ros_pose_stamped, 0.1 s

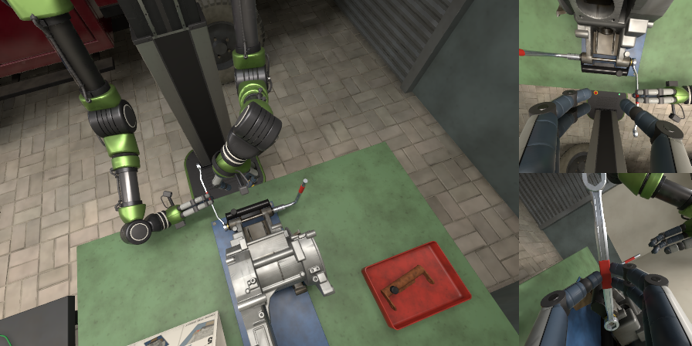R 445 -58 906, -6 99 10, 40 -7 92, 8, tips 0 -12 144, 12 13 145, -12 13 146. L 493 50 1054, 0 0 -100, -1 -100 0, 40, tips 0 29 146, 12 -28 147, -12 -28 147. Base. Camera 784 42 1682, -43 10 -90, 33 94 -5
right_pose: {position: {x: 0.4454, y: -0.0585, z: 0.9059}, orientation: {x: -0.113, y: -0.661, z: -0.721, w: 0.172}}
right_gripper: {position: 0.0083}
right_thumb: {thumb_x: 0.0000, thumb_y: -0.0124, thumb_z: 0.1437}
right_index: {index_x: 0.0115, index_y: 0.0130, index_z: 0.1454}
right_middle: {middle_x: -0.0115, middle_y: 0.0131, middle_z: 0.1458}
left_pose: {position: {x: 0.4926, y: 0.0497, z: 1.0543}, orientation: {x: -1.000, y: 0.003, z: 0.001, w: 0.002}}
left_gripper: {position: 0.0401}
left_thumb: {thumb_x: 0.0000, thumb_y: 0.0290, thumb_z: 0.1455}
left_index: {index_x: 0.0115, index_y: -0.0281, index_z: 0.1467}
left_middle: {middle_x: -0.0115, middle_y: -0.0283, middle_z: 0.1467}
base: {forward: 0.0000, left: 0.0000, turn_left: 0.000}

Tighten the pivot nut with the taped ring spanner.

right_pose: {position: {x: 0.4439, y: -0.0477, z: 0.9070}, orientation: {x: -0.146, y: -0.667, z: -0.717, w: 0.136}}
right_gripper: {position: 0.0000}
right_thumb: {thumb_x: 0.0000, thumb_y: -0.0037, thumb_z: 0.1402}
right_index: {index_x: 0.0115, index_y: 0.0065, index_z: 0.1428}
right_middle: {middle_x: -0.0115, middle_y: 0.0063, middle_z: 0.1431}
left_pose: {position: {x: 0.4925, y: 0.0497, z: 1.0543}, orientation: {x: -1.000, y: 0.003, z: 0.000, w: 0.002}}
left_gripper: {position: 0.0399}
left_thumb: {thumb_x: 0.0000, thumb_y: 0.0288, thumb_z: 0.1451}
left_index: {index_x: 0.0115, index_y: -0.0277, index_z: 0.1465}
left_middle: {middle_x: -0.0115, middle_y: -0.0279, middle_z: 0.1465}
base: {forward: 0.0000, left: 0.0001, turn_left: 0.000}
